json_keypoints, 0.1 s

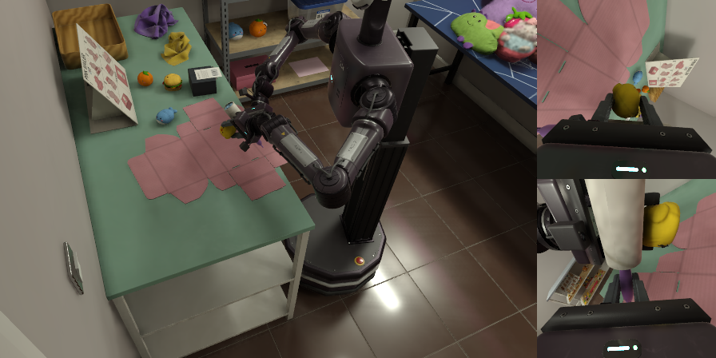R 418 8 937, 28 89 -35, 67 -44 -59, 20. L 502 4 973, 58 -58 -58, 57 -22 79, 47. Base. Camera 564 1160 2015, -12 -65 -75, -99 14 4
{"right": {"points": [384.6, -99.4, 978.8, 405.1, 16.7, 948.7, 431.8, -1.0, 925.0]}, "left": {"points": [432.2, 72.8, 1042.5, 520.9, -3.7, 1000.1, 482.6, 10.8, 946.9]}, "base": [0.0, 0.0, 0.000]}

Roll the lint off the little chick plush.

{"right": {"points": [392.7, -103.9, 972.1, 419.9, 7.8, 936.2, 433.6, -1.2, 924.2]}, "left": {"points": [432.4, 72.7, 1042.7, 520.9, -3.7, 999.8, 482.9, 10.6, 947.2]}}
